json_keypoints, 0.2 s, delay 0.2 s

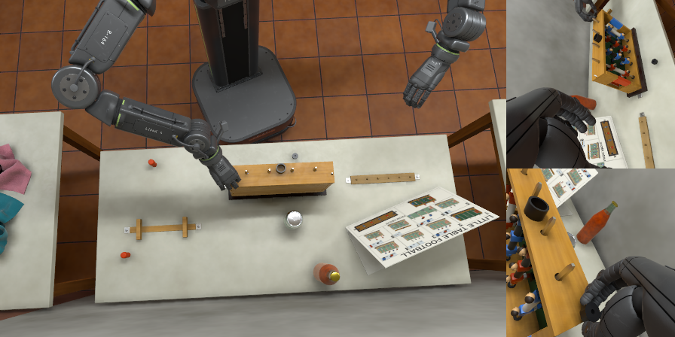R 482 -231 861, 0 1 -100, 96 27 0, 14, tips 3 29 102, 19 52 103, 4 59 107, -11 52 102, -24 54 92. L 501 321 990, 33 9 -94, -26 97 0, 50, tips 13 -8 105, 18 -71 105, 3 -71 105, -11 -71 102, -23 -73 92. Base. Camera 707 -250 1946, -20 8 -98, 40 92 0
{"right": {"points": [481.6, -232.1, 981.1, 465.5, -235.6, 861.0, 498.1, -226.3, 861.1], "thumb": [3.4, 28.6, 102.5], "index": [18.9, 51.6, 102.8], "middle": [4.3, 58.6, 106.6], "ring": [-10.5, 52.2, 102.4], "little": [-23.7, 53.5, 92.0]}, "left": {"points": [462.1, 310.9, 1103.2, 492.3, 355.0, 990.2, 510.6, 287.4, 990.4], "thumb": [12.6, -8.2, 104.6], "index": [17.9, -70.8, 105.4], "middle": [3.0, -70.8, 104.9], "ring": [-10.8, -71.1, 102.3], "little": [-22.8, -72.7, 92.0]}, "base": [0.0, 0.0, 0.000]}

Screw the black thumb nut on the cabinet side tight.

{"right": {"points": [482.4, -233.2, 980.6, 456.4, -239.4, 860.6, 508.5, -224.7, 860.7], "thumb": [11.0, 18.2, 103.7], "index": [18.1, 66.5, 105.1], "middle": [3.5, 62.7, 105.5], "ring": [-10.5, 60.7, 102.4], "little": [-23.7, 62.6, 92.0]}, "left": {"points": [462.0, 310.4, 1103.4, 492.2, 354.8, 990.4, 510.6, 286.6, 990.6], "thumb": [12.3, -7.6, 104.8], "index": [17.9, -71.1, 105.5], "middle": [3.8, -70.3, 104.7], "little": [-22.7, -72.7, 92.0]}}
